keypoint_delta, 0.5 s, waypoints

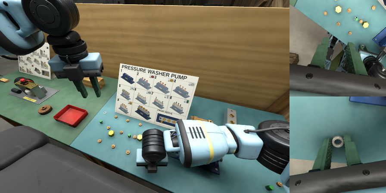R 26 533 140, 0 100 1, 100 0 0, 23. L -174 232 266, 0 100 0, 100 0 10, 32. Base. Camera 545, 0 68 73, 100 0 0

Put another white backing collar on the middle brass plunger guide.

R501486500514499500486499500 B500500500
